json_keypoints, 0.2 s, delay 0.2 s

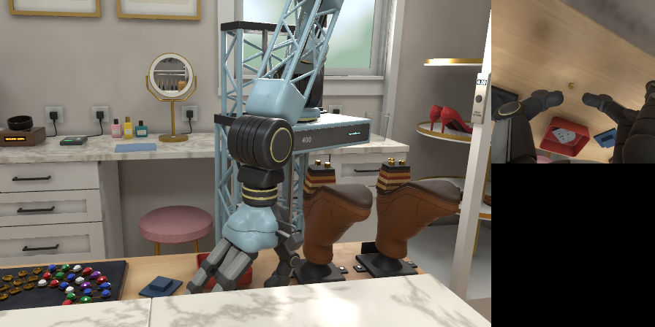R 489 -460 42, 0 0 -100, -4 -100 0, 30, tips 0 -28 158, 30 124 157, 0 26 160, -30 124 157. Camera 987 -836 436, -80 56 -24, 57 82 1
{"arm": {"points": [488.6, -459.2, 161.8, 489.5, -434.3, 41.7, 487.6, -484.7, 41.8], "thumb": [0.0, -28.2, 158.2], "index": [30.3, 124.4, 156.7], "middle": [0.0, 25.6, 160.1], "ring": [-30.3, 124.4, 157.1]}}

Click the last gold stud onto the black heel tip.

{"arm": {"points": [490.5, -456.5, 144.3, 491.4, -436.7, 24.2, 489.9, -476.9, 24.4], "thumb": [0.0, -23.7, 158.2], "index": [30.3, 124.5, 156.6], "middle": [0.0, 21.1, 160.1], "ring": [-30.3, 124.5, 157.0]}}
